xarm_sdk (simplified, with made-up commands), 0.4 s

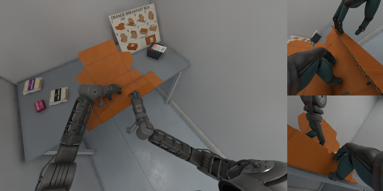R 521 -97 849, 70 -13 -71, 69 -12 71, 48, tips 15 14 124, 20 73 125, 4 83 126, -12 80 122. L 621 10 818, 17 4 -98, -30 95 -1, 56, tips 15 -12 125, 20 -83 126, 4 -81 125, -13 -82 122. Base. Camera 221 -27 1436, 45 -20 -87, -41 -91 0
right.set_servo_cartesian([520.6, -96.5, 848.6, 134.9, 0.3, 79.7])
right.set_gripper_position(428)
right.move_thumb(15.4, 14.4, 124.0)
right.move_index(20.3, 72.6, 124.9)
right.move_middle(4.0, 83.0, 125.7)
right.move_ring(-12.4, 80.1, 121.8)
left.set_servo_cartesian([621.1, 9.6, 818.4, -179.5, 10.0, -162.7])
left.set_gripper_position(492)
left.move_thumb(15.0, -11.8, 124.8)
left.move_index(20.0, -83.4, 125.7)
left.move_middle(4.2, -81.3, 124.9)
left.move_ring(-12.9, -81.8, 121.6)
base.move(0.0, 0.0, 0.0)

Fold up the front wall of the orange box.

right.set_servo_cartesian([537.3, -95.5, 840.5, 145.5, 0.4, 87.3])
right.set_gripper_position(471)
right.move_index(21.7, 86.2, 125.1)
right.move_middle(4.3, 79.4, 125.6)
right.move_ring(-12.4, 79.9, 121.7)
left.set_servo_cartesian([616.5, 10.5, 808.2, -180.7, 9.6, -163.2])
left.set_gripper_position(410)
left.move_thumb(15.0, -21.7, 124.0)
left.move_index(21.2, -79.3, 125.8)
left.move_middle(4.1, -79.3, 124.9)
left.move_ring(-12.4, -82.1, 121.9)
base.move(0.1, 0.0, 0.0)
